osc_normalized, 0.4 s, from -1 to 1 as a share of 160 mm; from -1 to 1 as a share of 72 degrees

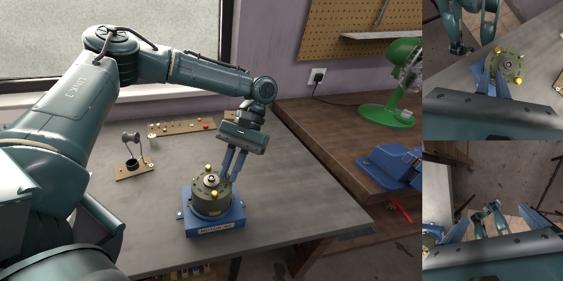R 351 -261 233, 1 0 -100, -37 -93 0, 110. L 379 182 132, -59 0 -81, 1 100 0, 15. Base. Camera 101 48 473, 66 44 -61, 55 -83 0

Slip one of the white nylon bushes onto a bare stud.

[0.000, 0.000, 0.000, 0.000, 0.000, 0.000, -1.00, 0.000, -0.001, 0.015, 0.000, 0.000, 0.000, 0.48, 0.000, 0.000, 0.000]
